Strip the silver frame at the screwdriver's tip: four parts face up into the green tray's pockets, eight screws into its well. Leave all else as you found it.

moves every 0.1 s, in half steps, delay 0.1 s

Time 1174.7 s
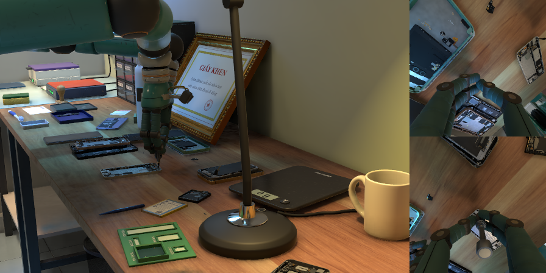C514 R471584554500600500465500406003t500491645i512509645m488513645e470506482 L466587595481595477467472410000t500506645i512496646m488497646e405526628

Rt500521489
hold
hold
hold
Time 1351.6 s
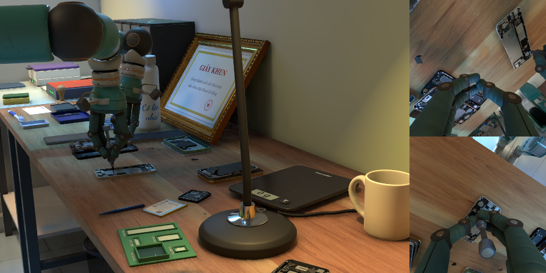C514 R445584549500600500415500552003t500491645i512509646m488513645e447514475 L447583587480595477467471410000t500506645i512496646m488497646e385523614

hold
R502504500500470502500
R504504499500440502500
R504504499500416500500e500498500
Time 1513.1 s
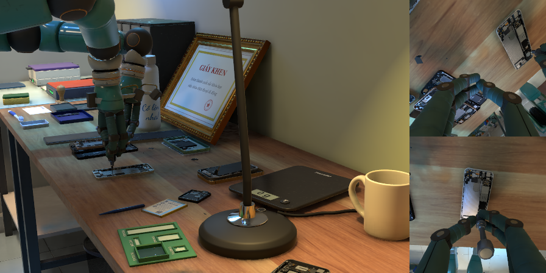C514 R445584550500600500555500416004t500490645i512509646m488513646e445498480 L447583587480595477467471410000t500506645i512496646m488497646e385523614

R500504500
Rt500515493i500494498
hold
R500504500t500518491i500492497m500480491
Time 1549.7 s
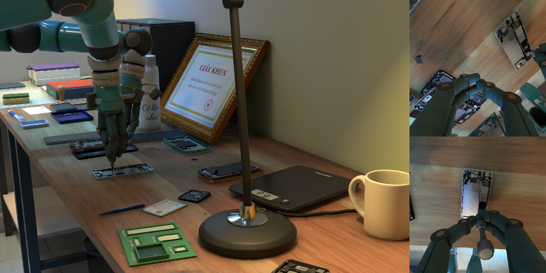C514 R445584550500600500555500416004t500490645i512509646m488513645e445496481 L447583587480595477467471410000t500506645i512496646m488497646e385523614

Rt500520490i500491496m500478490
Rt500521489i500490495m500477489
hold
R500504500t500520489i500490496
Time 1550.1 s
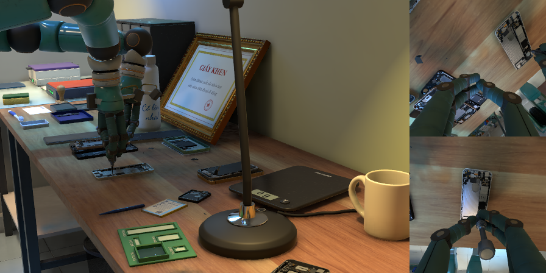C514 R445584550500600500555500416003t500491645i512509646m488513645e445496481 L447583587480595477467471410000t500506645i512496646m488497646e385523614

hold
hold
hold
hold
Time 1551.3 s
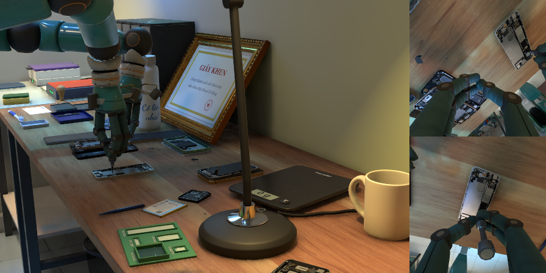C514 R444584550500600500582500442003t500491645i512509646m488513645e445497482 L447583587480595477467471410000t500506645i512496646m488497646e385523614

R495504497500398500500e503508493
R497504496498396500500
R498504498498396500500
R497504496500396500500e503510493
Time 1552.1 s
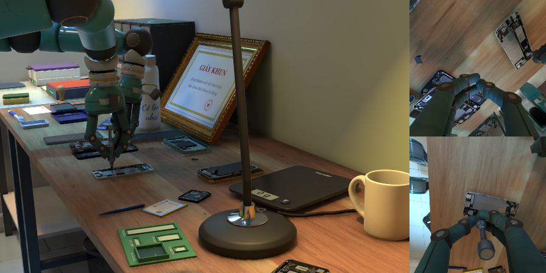C514 R443584549500600500572500570003t500491645i512509646m488513645e446500479 L447583587480595477467471410000t500506645i512496646m488497646e385523614

hold
hold
hold
hold
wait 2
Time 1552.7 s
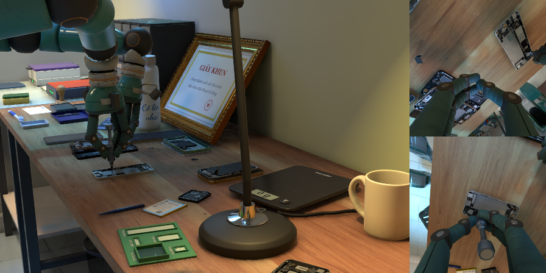C514 R443584549500600500571500571003t500491645i512509646m488513645e446500479 L447583587480595477467471410000t500506645i512496646m488497646e385523614

hold
hold
hold
hold
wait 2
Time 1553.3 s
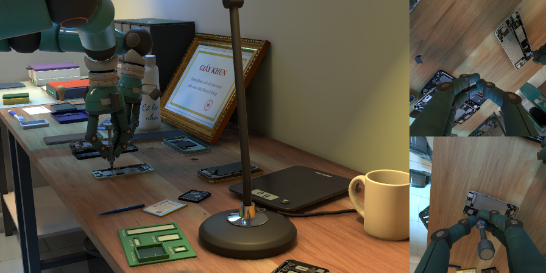C514 R443584549500600500571500571003t500491645i512509646m488513645e446500479 L447583587480595477467471410000t500506645i512496646m488497646e385523614

R500504498500470500500e500498498
R499504496500438500500
R501504496498414500500
R501504496498402500500e502508498
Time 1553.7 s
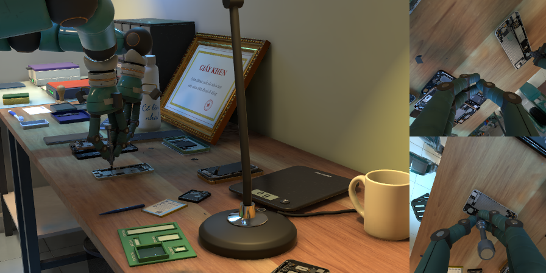C514 R443584549500600500539500592003t500491645i512509646m488513645e446501478 L447583587480595477467471410000t500506645i512496646m488497646e385523614

R501504496498396500500
R503504495500396500500
R503504495500396502500e501504496
R503504495498394500500
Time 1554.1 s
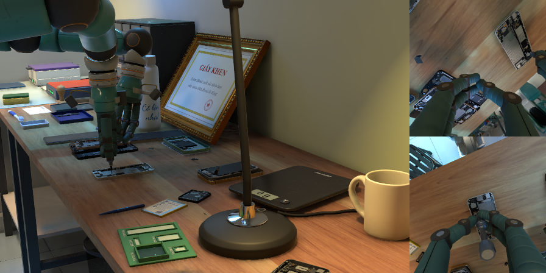C514 R444584548500600500465500594003t500491645i512509646m488513645e446502477 L447583587480595477467471410000t500506645i512496646m488497646e385523614

R504504497498394500500
R504504497498402500500
R504504497500438500500
R502504498500476500500
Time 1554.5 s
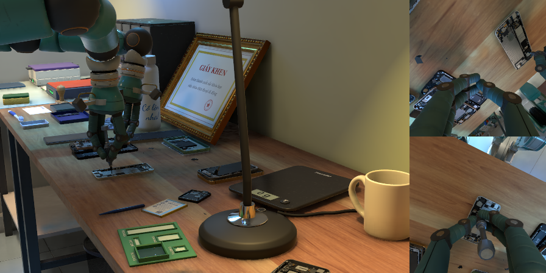C514 R444584548500600500417500556003t500491645i512509646m488513645e447504477 L447583587480595477467471410000t500506645i512496646m488497646e385523614

hold
R500504500
hold
hold
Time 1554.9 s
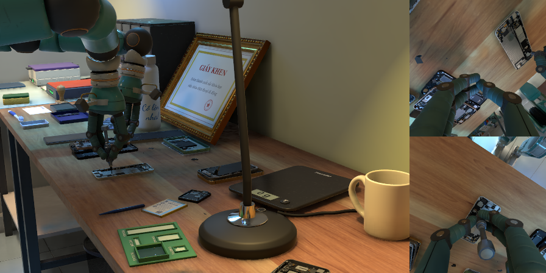C514 R444584548500600500415500552003t500491645i512509646m488513645e447504476 L447583587480595477467471410000t500506645i512496646m488497646e385523614

hold
hold
hold
hold
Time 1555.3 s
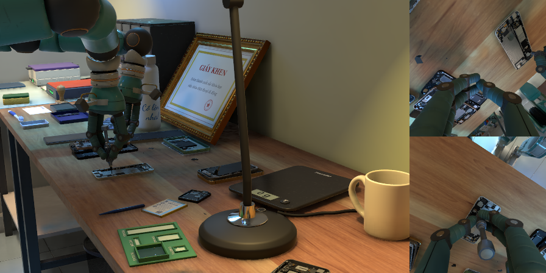C514 R444584548500600500415500552003t500491645i512509646m488513645e447504476 L447583587480595477467471410000t500506645i512496646m488497646e385523614

hold
hold
hold
hold
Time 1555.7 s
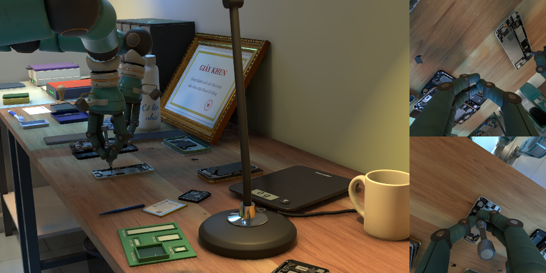C514 R444584548500600500415500552003t500491645i512509646m488513645e447504476 L447583587480595477467471410000t500506645i512496646m488497646e385523614

R502504500500470500500e499494504
R502504500500438500500
R504506499500416500500
R504504501498404500500
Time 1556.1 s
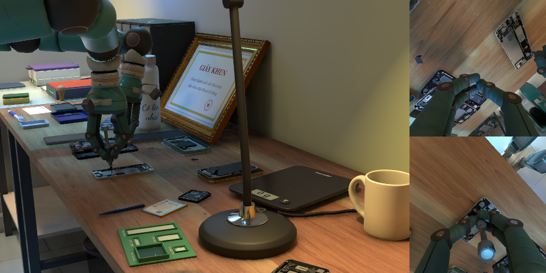C514 R445584548500600500403500525003t500491645i512509646m488513645e447503477 L447583587480595477467471410000t500506645i512496646m488497646e385523614

R504504501498398500500e501506504
R503506504500396500500
R503504504500396500500
R503504504500396500500e500506502
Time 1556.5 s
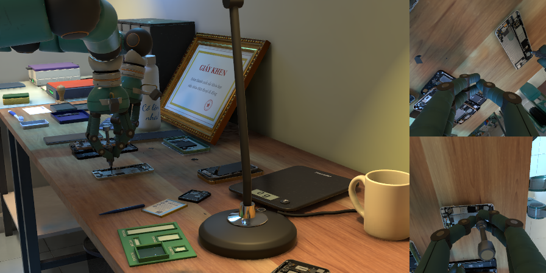C514 R445584548499600500412499453003t500491645i512509646m488513645e447505477 L447583587480595477467471410000t500506645i512496646m488497646e385523614

R501506504500396500500
R501504504500402498500
R500504502500438498500
R500506500500476500500
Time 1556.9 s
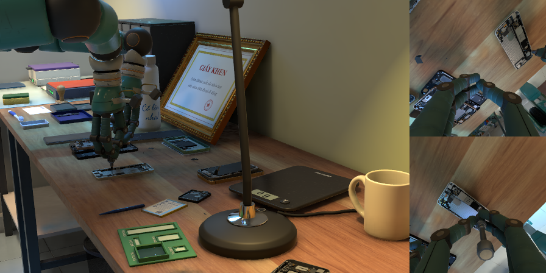C514 R446584549500600500466500406003t500491645i512509646m488513645e447507477 L447583587480595477467471410000t500506645i512496646m488497646e385523614

hold
hold
hold
hold
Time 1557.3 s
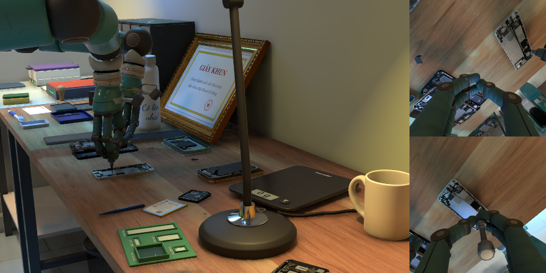C514 R446584549500600500468500405003t500491645i512509646m488513645e447507477 L447583587480595477467471410000t500506645i512496646m488497646e385523614

hold
hold
hold
hold
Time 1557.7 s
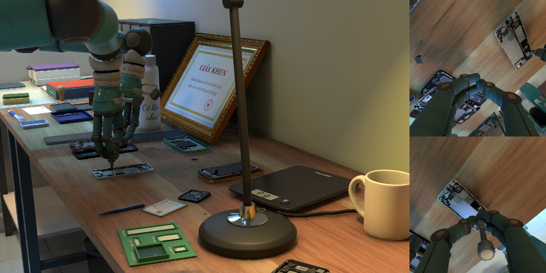C514 R446584549500600500468500405003t500491645i512509646m488513645e447507477 L447583587480595477467471410000t500506645i512496646m488497646e385523614

hold
hold
hold
R500502500
R500498500
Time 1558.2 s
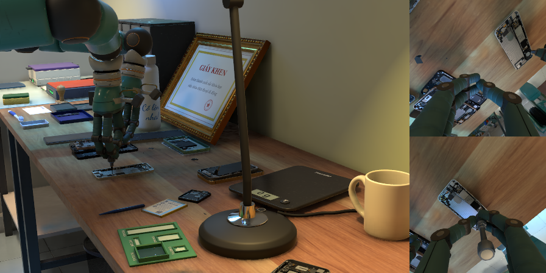C514 R446584549500600500468500405003t500491645i512509646m488513645e447507477 L447583587480595477467471410000t500506645i512496646m488497646e385523614

Re499492504
Rt500517491i500492496m500479489
R500500498t500513494i500495498m500482491
R500502498
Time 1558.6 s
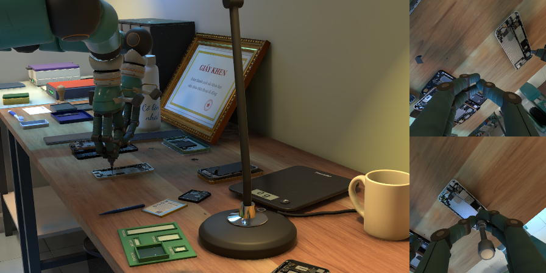C514 R446584549500600500468500405003t500491645i512509646m488513645e447506477 L447583587480595477467471410000t500506645i512496646m488497646e385523614

R500504500m500482492
hold
R500504500t500515493i500494498m500481492
Rt500517492i500492497m500480491
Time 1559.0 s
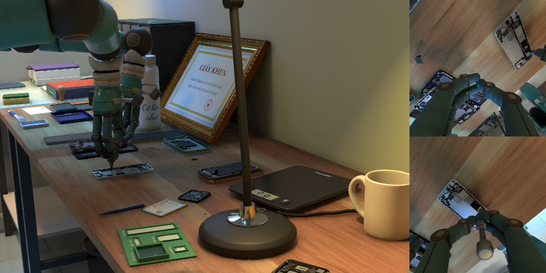C514 R445584549500600500468500405004t500490645i512509646m488513645e447506477 L447583587480595477467471410000t500506645i512496646m488497646e385523614

Rt500519490i500491496m500478489
Rt500520490i500490496m500477489
hold
hold
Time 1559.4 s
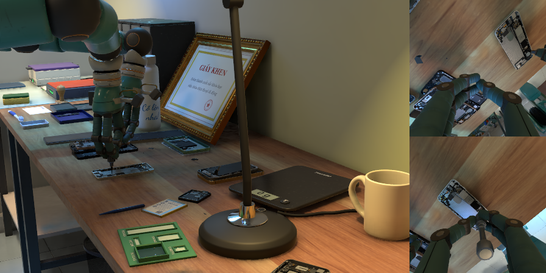C514 R446584549500600500468500405003t500490645i512509646m488513645e447506477 L447583587480595477467471410000t500506645i512496646m488497646e385523614

hold
hold
hold
hold
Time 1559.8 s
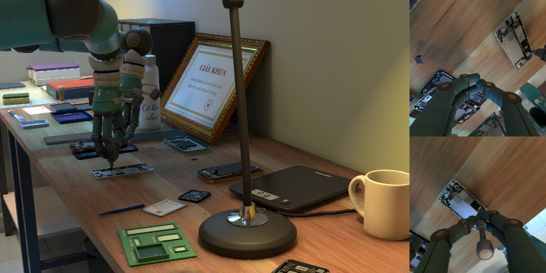C514 R446584549500600500468500405003t500490645i512508646m488513645e447506477 L447583587480595477467471410000t500506645i512496646m488497646e385523614

hold
hold
hold
hold
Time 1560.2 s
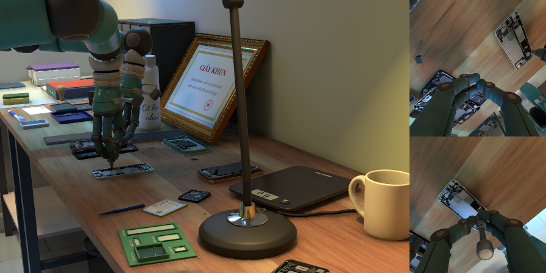C514 R446584549500600500468500405003t500490645i512508646m488513645e447506477 L447583587480595477467471410000t500506645i512496646m488497646e385523614

R500500500
R500496500
R500494500
Rt500515493i500495498m500481492
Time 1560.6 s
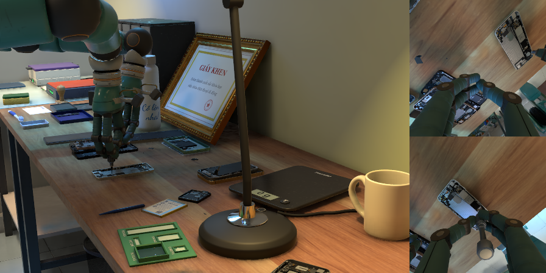C514 R446584549500600500468500405003t500490645i512508646m488513645e447506477 L447583587480595477467471410000t500506645i512496646m488497646e385523614

Rt500514494m500482492
R500500502
R500502502i500495498
R500504502
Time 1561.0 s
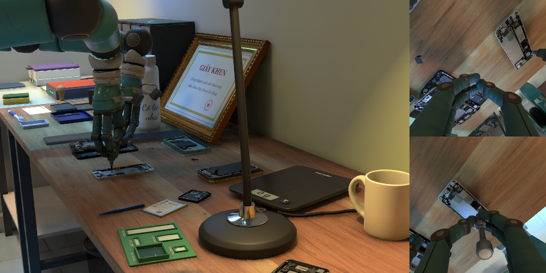C514 R446583549500600500467500405004t500490645i512509646m488513645e447506477 L447583587480595477467471410000t500506645i512496646m488497646e385523614

R500504500
R500504500
R500504500
R500506500
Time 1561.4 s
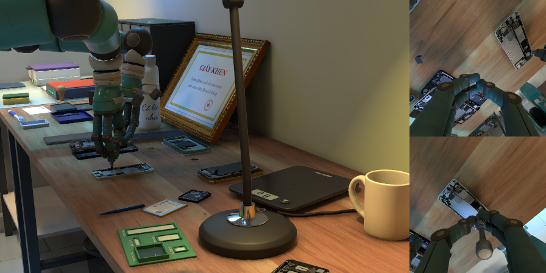C514 R446584549500600500468500405004t500490645i512509646m488513645e447506477 L447583587480595477467471410000t500506645i512496646m488497646e385523614

Rt500517492i500493497m500481491
Rt500519490i500492496m500479490
Rt500521489i500490496m500478489
hold
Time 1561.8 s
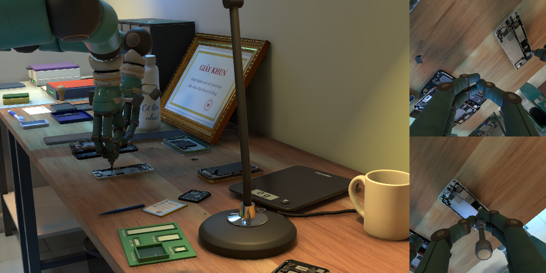C514 R446584550500600500468500405003t500490645i512509646m488513645e447506477 L447583587480595477467471410000t500506645i512496646m488497646e385523614

hold
hold
hold
hold
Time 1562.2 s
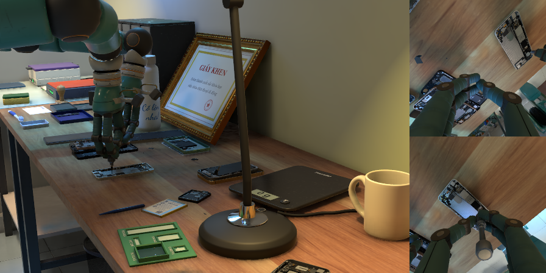C514 R446584550500600500468500405003t500490645i512508646m488513645e447506477 L447583587480595477467471410000t500506645i512496646m488497646e385523614

hold
hold
hold
hold
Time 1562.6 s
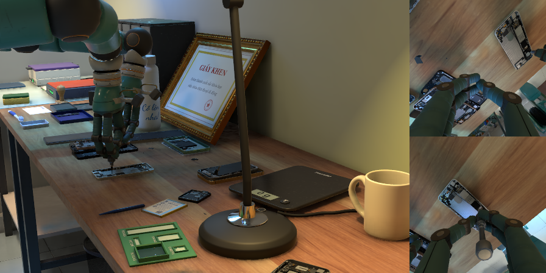C514 R446584550500600500468500405003t500490645i512508646m488513645e447506477 L447583587480595477467471410000t500506645i512496646m488497646e385523614

hold
hold
R500502500
hold
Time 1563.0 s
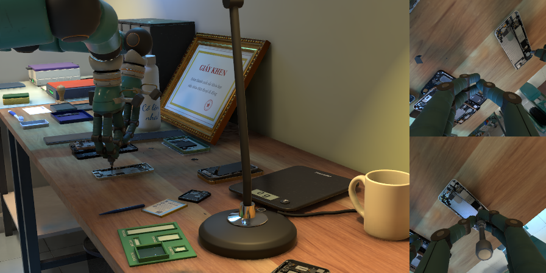C514 R446584550500600500468500405003t500490645i512508646m488513645e447506477 L447583587480595477467471410000t500506645i512496646m488497646e385523614

R500500500
R500498498
R500496500t500518490i500492496m500479490
R500492500t500514493i500496498m500483492
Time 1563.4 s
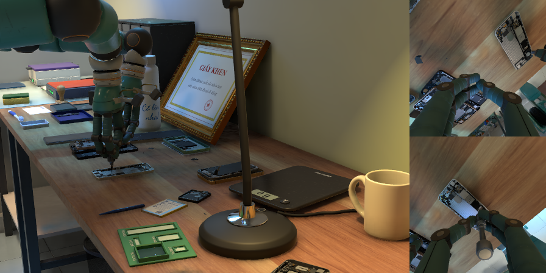C514 R446584549500600500468500405003t500490645i512508646m488513645e447506477 L447583587480595477467471410000t500506645i512496646m488497646e385523614

R500488500
R500486500500506500500
R500490498500542500500i500495498
R502496498500580500500e499492496
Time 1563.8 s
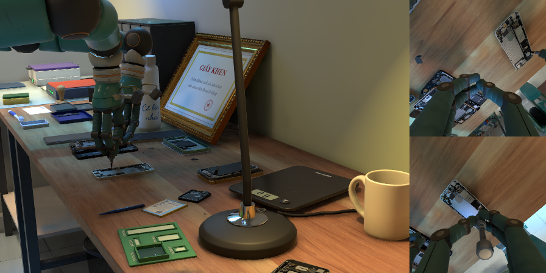C514 R446581549500600500463500407004t500490645i512509646m488513645e447505477 L447583587480595477467471410000t500506645i512496646m488497646e385523614

R501500496500598500500
R499500496500602500500t500517492i500493497m500481491e498488500
R497500496500604500500t500519490i500491496m500479490
R498500498500604500500t500521489i500489495m500478489
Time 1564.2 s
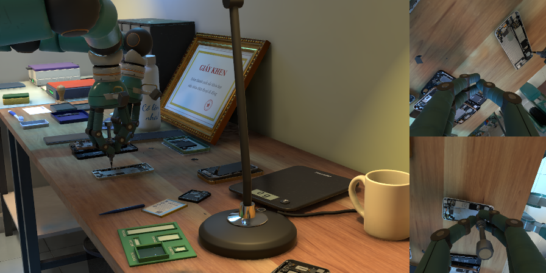C514 R446581549500600500411500455004t500490645i512509646m488513645e446503477 L447583587480595477467471410000t500506645i512496646m488497646e385523614

R495502497500604500500i500490496e500494498
R498500498500602500500
R498498498500602500500
R496498499502604500500e498488500
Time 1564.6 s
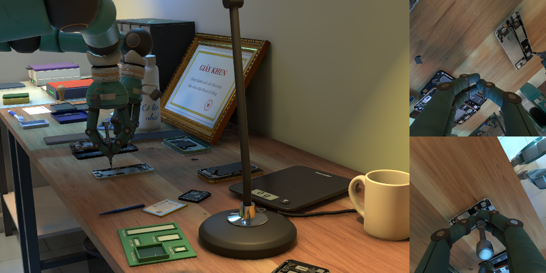C514 R445581548500600499404500529003t500491645i512509646m488513645e446502477 L447583587480595477467471410000t500506645i512496646m488497646e385523614

R496500499502604500500
R496500501500602500500
R496500503500602500500e499494504
R496500503500604500500
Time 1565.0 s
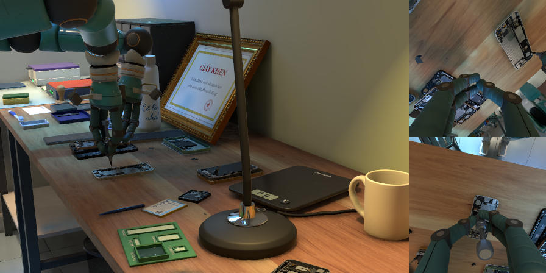C514 R444581548500600500450500587003t500491645i512509646m488513645e446500477 L447583587480595477467471410000t500506645i512496646m488497646e385523614

R496500503500604500500e497488507
R496500503500596500500
R498500502502560500500
R500502500
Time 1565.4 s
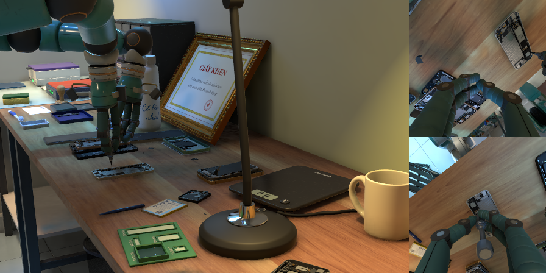C514 R443581549500600499519501598003t500491645i512509646m488513645e446499478 L447583587480595477467471410000t500506645i512496646m488497646e385523614

R502498500500504500500t500518491i500492497m500479491
Rt500514493i500495498m500483492
hold
hold
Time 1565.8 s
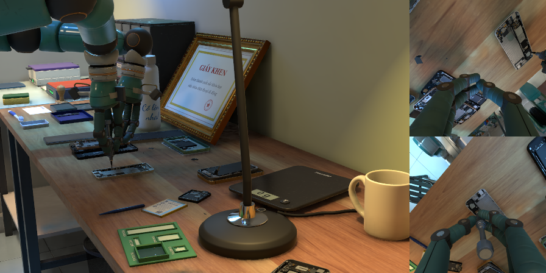C514 R444581549500600500523500597004t500490645i512509646m488513645e446499478 L447583587480595477467471410000t500506645i512496646m488497646e385523614

hold
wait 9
R498500502500538500500
R499500504500574500500e497492509
R499500504500588500500t500516493m500482492
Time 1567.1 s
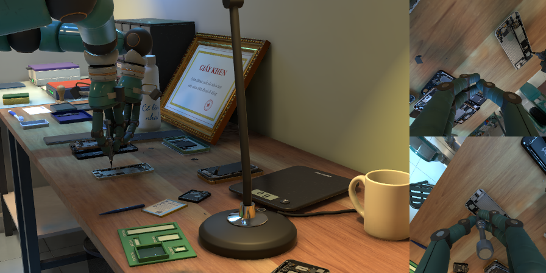C514 R443581549500600499540501592004t500490645i512509646m488513645e446499478 L447583587480595477467471410000t500506645i512496646m488497646e385523614

R501500504502590500500t500518491i500492497m500480491
R500500502502592500500t500520490i500490496m500479490e497488507
R502498502500590500500t500521488m500478489
R503498504500590500500
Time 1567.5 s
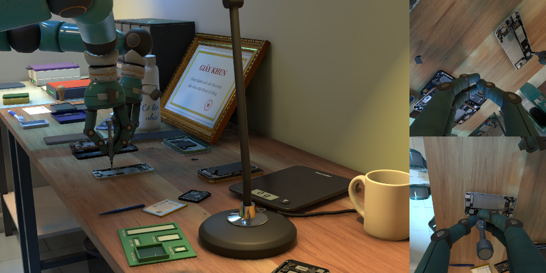C514 R443581550500600500592500540003t500491645i512509646m488513645e445496480 L447583587480595477467471410000t500506645i512496646m488497646e385523614

R503500504500590500500
R503500504502590500500e499492506
R503500504502590500500
R502500502500590500500e493486507
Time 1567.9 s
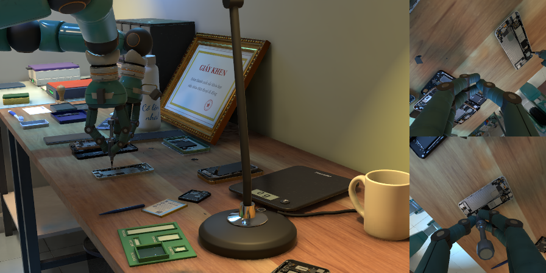C514 R444581550500600500597500475003t500491645i512509646m488513645e444495481 L447583587480595477467471410000t500506645i512496646m488497646e385523614

R504500499500590500500
R504498499500590500500
R504498499502586500500
R502508500500554500500
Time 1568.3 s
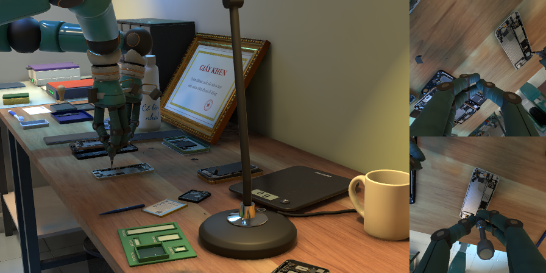C514 R445581550500600500561500421003t500491645i512509646m488513645e444493482 L447583587480595477467471410000t500506645i512496646m488497646e385523614

R500514500500520500500
R498514502t500518491i500492497m500479491
R500510500t500514493i500495498m500482492
R500508500
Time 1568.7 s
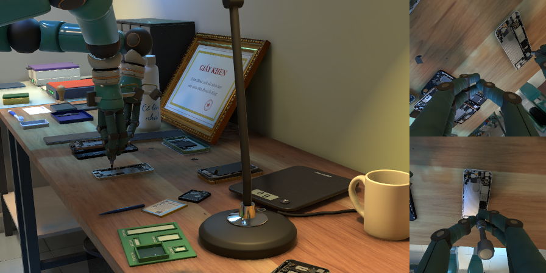C514 R445584551500600500554500416003t500491645i512509646m488513646e444494483 L447583587480595477467471410000t500506645i512496646m488497646e385523614

R500506500
R500504500
hold
R500504500t500515493i500494498
Rt500518491i500492496m500480491e498496502
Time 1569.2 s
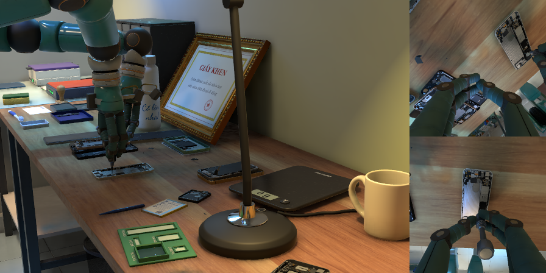C514 R445585550500600500554500416004t500490645i512509646m488513645e444494483 L447583587480595477467471410000t500506645i512496646m488497646e385523614

Rt500520490i500490496m500479490
Rt500521489i500489495m500478489
hold
hold
hold
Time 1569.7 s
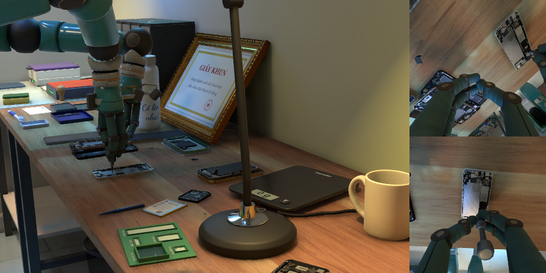C514 R445585550500600500554500416003t500491645i512509646m488513645e444494483 L447583587480595477467471410000t500506645i512496646m488497646e385523614

hold
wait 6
R500498498
R500494498
R500494500t500518491i500492497m500480491
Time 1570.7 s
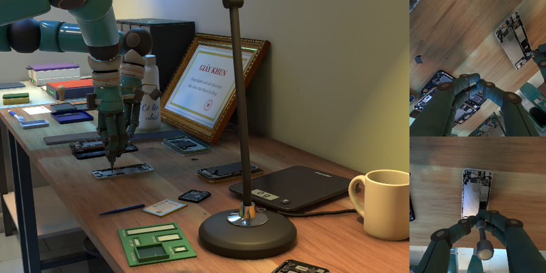C514 R445584550500600500554500416003t500491645i512509646m488513645e444494483 L447583587480595477467471410000t500506645i512496646m488497646e385523614

Rt500514493i500495498m500483492
hold
R500500498m500483493
hold
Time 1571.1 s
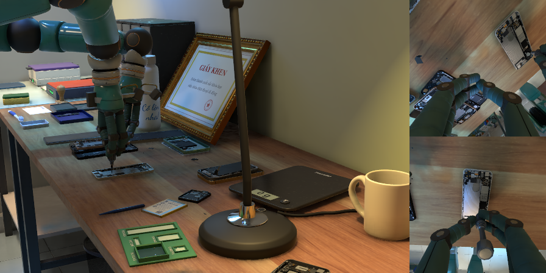C514 R445584550500600500554500416004t500490645i512509646m488513645e444493483 L447583587480595477467471410000t500506645i512496646m488497646e385523614

R500502500
R500504500
R500506500
hold
